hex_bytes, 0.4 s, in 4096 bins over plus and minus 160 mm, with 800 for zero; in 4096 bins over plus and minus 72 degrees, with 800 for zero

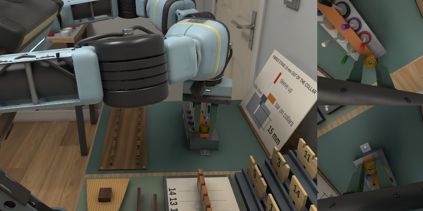R 114 400 694, -1 100 0, -98 -1 17, 24. L 108 399 871, -1 100 0, -66 0 75, 25. Base. Camera 1303, 0 44 90, 100 0 0

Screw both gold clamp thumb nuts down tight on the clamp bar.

7FE80380C8018017F0A497FF7F880B7FE7FB7EAA40800800800
